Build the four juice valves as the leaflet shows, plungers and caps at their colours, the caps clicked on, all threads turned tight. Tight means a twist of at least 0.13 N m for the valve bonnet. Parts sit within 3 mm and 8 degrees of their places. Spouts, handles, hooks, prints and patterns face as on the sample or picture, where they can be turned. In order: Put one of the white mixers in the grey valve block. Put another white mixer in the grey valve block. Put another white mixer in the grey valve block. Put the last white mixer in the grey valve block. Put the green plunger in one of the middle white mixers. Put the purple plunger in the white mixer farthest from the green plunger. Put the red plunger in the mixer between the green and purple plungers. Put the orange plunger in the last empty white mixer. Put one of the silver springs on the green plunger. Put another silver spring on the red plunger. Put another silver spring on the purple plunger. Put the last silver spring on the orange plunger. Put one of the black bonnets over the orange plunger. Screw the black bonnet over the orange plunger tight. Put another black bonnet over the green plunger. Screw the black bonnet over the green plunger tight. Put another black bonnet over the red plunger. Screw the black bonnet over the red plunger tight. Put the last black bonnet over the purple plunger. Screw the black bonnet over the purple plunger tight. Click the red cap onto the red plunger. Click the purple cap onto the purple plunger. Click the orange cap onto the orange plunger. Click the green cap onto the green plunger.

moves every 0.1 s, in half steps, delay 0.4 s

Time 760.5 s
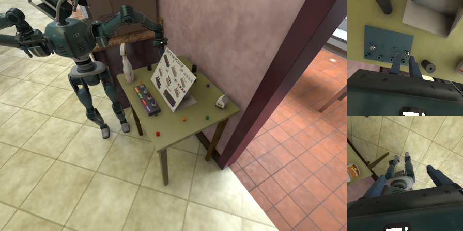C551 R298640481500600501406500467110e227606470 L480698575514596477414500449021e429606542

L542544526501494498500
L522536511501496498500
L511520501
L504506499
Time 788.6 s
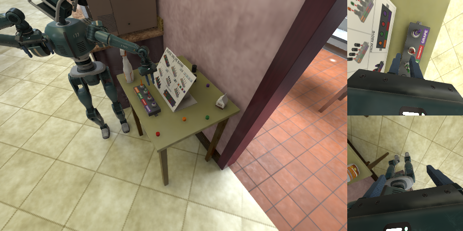C551 R298640481500600501406500467110e227606469 L462685469515596477413502451024e383614496

L485512612502480499500e509476518
L489514613501480498500
L491516614499480498500
L495518613499480498500
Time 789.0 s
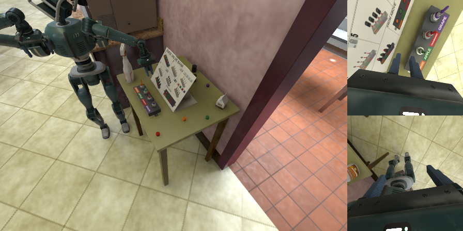C551 R298640481500600501406500467110e227606470 L459685494519596479421502438024e379606499

L499518612499478498500
L505520612498478499500e564484539
L513522610498480499500e577488548
L527528607499480498500e586502549
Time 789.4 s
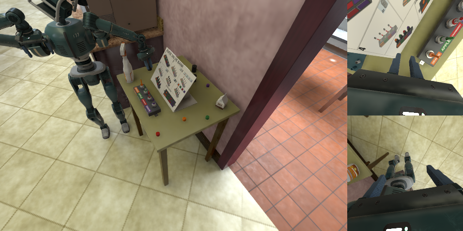C551 R298640481500600501406500467110e227606469 L456688519523595481432502427024e383601504

L541532599499480498500
L553538589497480497500
L560546577497482497500
L556556564499484498500
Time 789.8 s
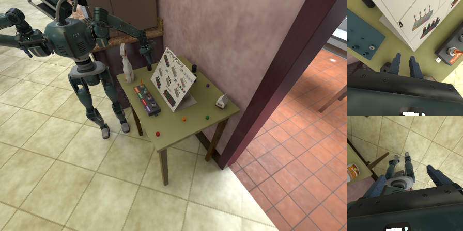C551 R298640481500600501406500467110e227606470 L458693544527595483445501417024e397598512

L546562548499488498500
L528554528499494498500
L512540513
L503522503
